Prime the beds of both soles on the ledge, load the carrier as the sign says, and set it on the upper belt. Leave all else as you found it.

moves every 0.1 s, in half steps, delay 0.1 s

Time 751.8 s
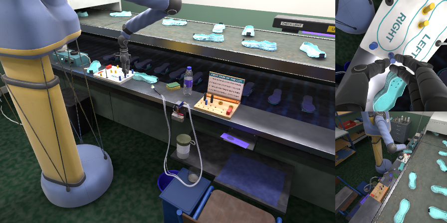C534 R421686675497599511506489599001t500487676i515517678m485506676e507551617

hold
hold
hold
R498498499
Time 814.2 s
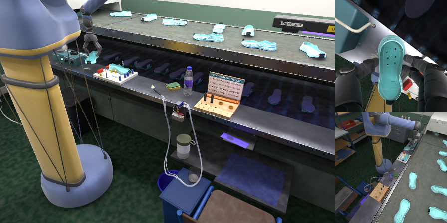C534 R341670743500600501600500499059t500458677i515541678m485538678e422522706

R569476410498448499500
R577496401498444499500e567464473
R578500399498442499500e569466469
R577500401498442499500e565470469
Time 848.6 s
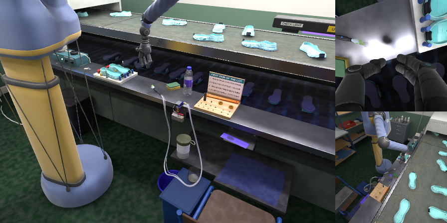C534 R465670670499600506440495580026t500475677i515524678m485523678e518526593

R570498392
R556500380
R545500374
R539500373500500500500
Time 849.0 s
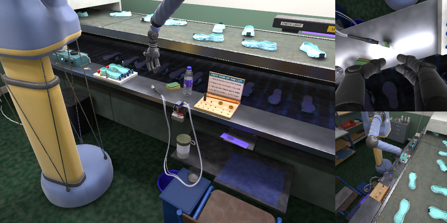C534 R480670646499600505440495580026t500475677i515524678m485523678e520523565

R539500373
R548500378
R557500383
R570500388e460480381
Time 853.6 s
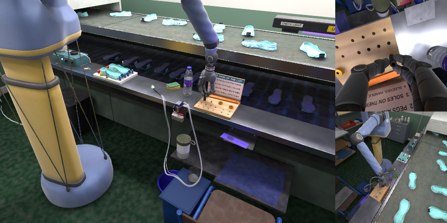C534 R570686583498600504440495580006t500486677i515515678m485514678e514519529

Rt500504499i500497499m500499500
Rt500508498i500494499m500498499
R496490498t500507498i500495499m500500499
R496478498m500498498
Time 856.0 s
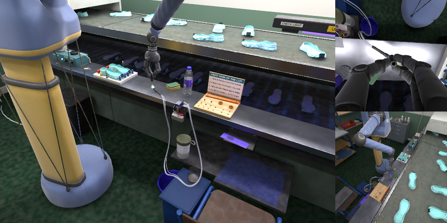C534 R475667622497600503415496552004t500487677i515515679m485512677e516520539

R390486568500488500500e516526622
R387488566499488502500e508530632
R386488568499486502500e502526642
R389488567500486500500e491530647
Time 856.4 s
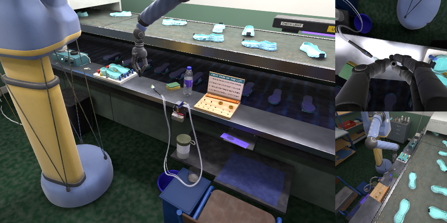C534 R452665637497600503411496545004t500487677i515515679m485512677e520527566

R389488567502488501500e482524647
R387488566499488502500i500493497m500498499e474526649
R389488567499488502500e463526648
R389490567500488500500e453524650
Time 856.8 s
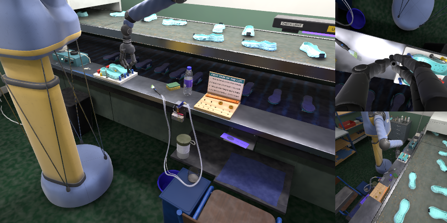C534 R429663652496600503407496536004t500487677i515515678m485512677e516533600

R389490567500486500500e444522645
R386490563500486500500e434520642
R390492556500488500500e430518628
R394494552502490501500e430516612
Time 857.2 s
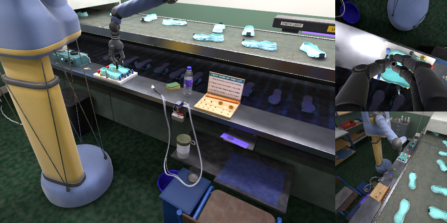C534 R405662667496600502404496527004t500487677i515515678m485513677e503537634

R410496544502490501500
R428500532500492500500
R450506521500494500500
R475514509
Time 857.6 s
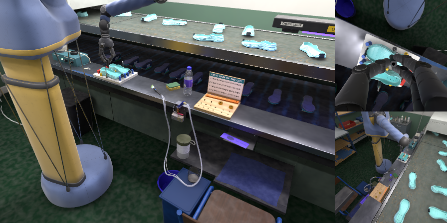C534 R386661676496600502402496520004t500487677i515515678m485513677e489541656

R490512501
hold
R498500499
hold
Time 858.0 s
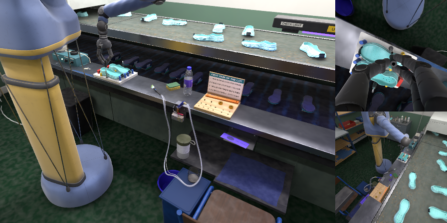C534 R383664678496600502402496519004t500487677i515515678m485513677e486543659

hold
hold
hold
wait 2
R498498495499500502500
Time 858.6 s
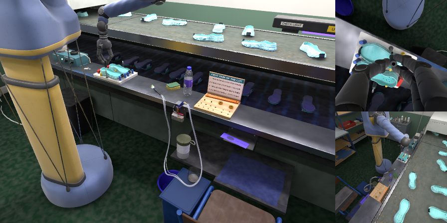C534 R383664678496600502402495519004t500487677i515515678m485513677e486543659

R498500492498500504500
R499500490498500504500
R499500490498500504500
R498502492498500504500
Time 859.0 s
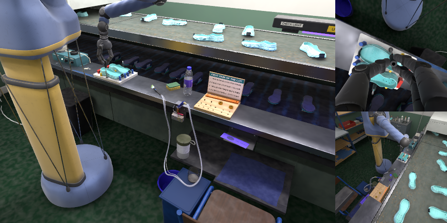C534 R383664677494600500402494519004t500487677i515515678m485513677e488544657

R497502494
Ri500492497
R496500498
hold
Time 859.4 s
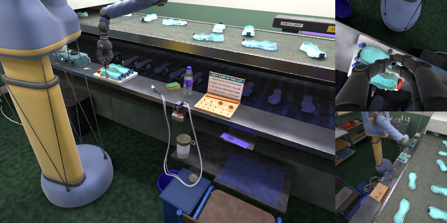C534 R383665676492600500402492519004t500487677i515515678m485513677e489545655

R498502499
hold
R498502499
R496502498
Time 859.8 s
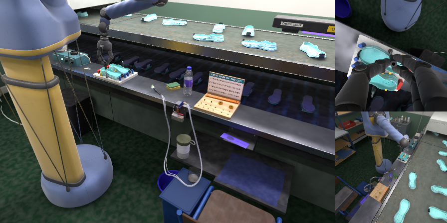C534 R383666676492600500402492519004t500487677i515515678m485513677e489545655

R496502498
R498498499
hold
hold
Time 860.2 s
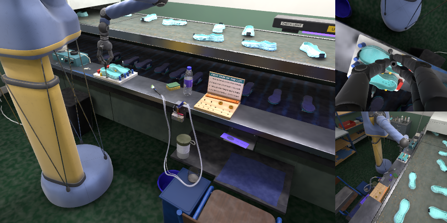C534 R383666676492600500402492519004t500487677i515515678m485513677e489545655

R496498498
hold
hold
R498492504497500501500
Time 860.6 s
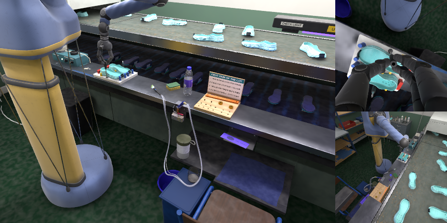C534 R383666676492600500402492519004t500487677i515515678m485513677e489545655

R498486508
R498488512
R499492511
R498496508
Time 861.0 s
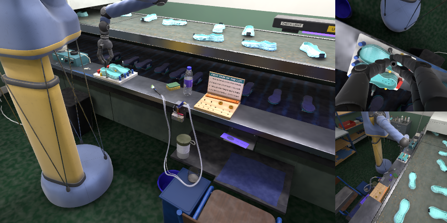C534 R383664678492600498402492519004t500487677i515515678m485513677e489544655

hold
hold
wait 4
R497498496
R498498495
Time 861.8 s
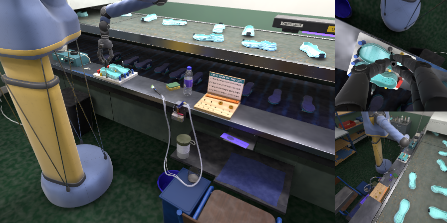C534 R384664679492600499402492519004t500487677i515515678m485513677e488544656

R498498492
R496498491501500498500
R495500488
R495500488
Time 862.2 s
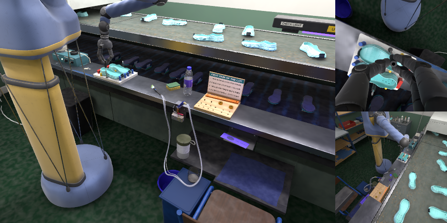C534 R383664677492600499402493519004t500487677i515515678m485513677e489544655

R496500491501500498500
R497502494
hold
R497500496
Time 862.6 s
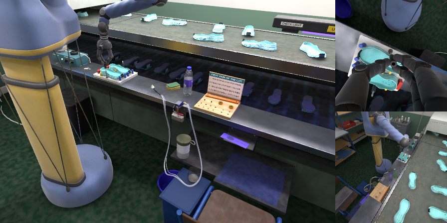C534 R383665675493600499402493519004t500487677i515515678m485513677e488545656

hold
R498500499
R498500499
R498502499
R496502498m500499500
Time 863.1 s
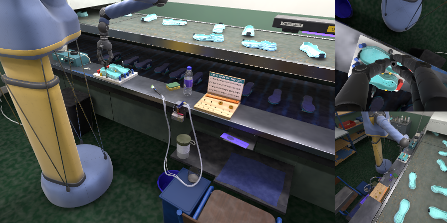C534 R383666675493600499402493519004t500487677i515515678m485513677e488545655

R496502498
R496502498
R498502499
R498502499
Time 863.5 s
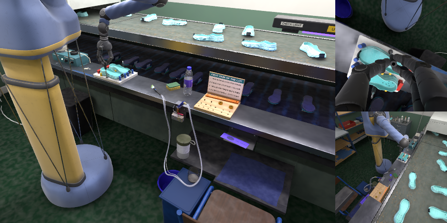C534 R383667675493600499402493519004t500487677i515515678m485513678e488546655

R498502499
R496502498
hold
hold
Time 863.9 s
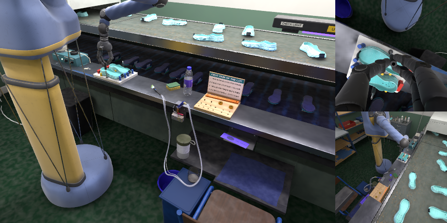C534 R383668675493600499402493519004t500487677i515515678m485513678e488547655

hold
R498510499
R498526499
R498542499
R498552499e495528493
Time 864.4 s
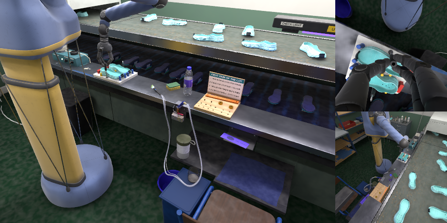C534 R383670675493600499402493519004t500487677i515515678m485513678e488549655

R496554498
R498550499
R496536498
R498522499
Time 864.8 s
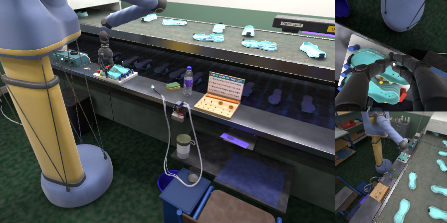C534 R383682675493600499402493519004t500488677i515515678m485513678e486555654

hold
hold
hold
hold
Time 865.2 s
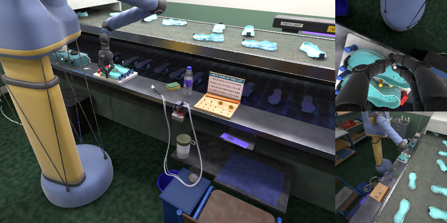C534 R383685675493600500402493519003t500488677i515515678m485513677e486557653

Rt500504498i500494497
R498496499t500501499i500498499
R498486499t500499500i500501500m500501500
R496472498t500498500i500502500m500502500
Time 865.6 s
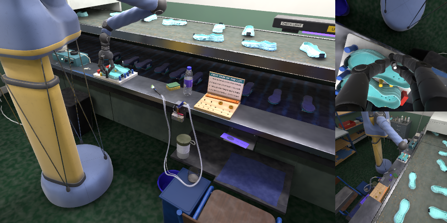C534 R383684675493600499402493519005t500487677i515516678m485513678e486557653

R496448498t500497500i500503500m500503500
R498432499t500496500i500504500m500505500e510456507
R498432499t500493500i500506500m500508500
R499444497t500494500i500503500m500505500
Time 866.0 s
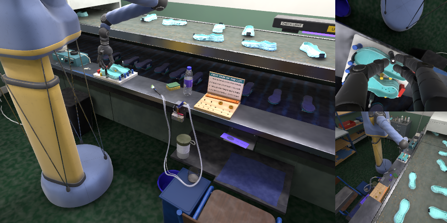C534 R383673676493600500402493519012t500483677i515519678m485517678e487552654

R499460497i500501500
R498474499498500499500i500499500
hold
hold
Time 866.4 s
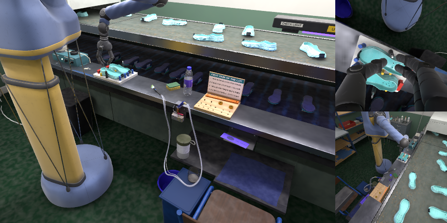C534 R383666675493600499402493519020t500478677i515521678m485521678e488546655

hold
hold
Rt500499500m500500501
Rt500490504i500510503m500510504
Rt500467507i500530506m500532507
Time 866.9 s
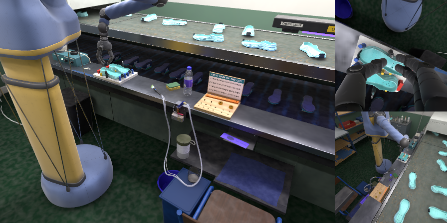C534 R383666675493600499402493519021t500478677i515521678m485521678e488546656

Rt500447504i500554503m500548503
Rt500445496i500556497m500557496
Rt500464494m500541494
Rt500480494i500520494
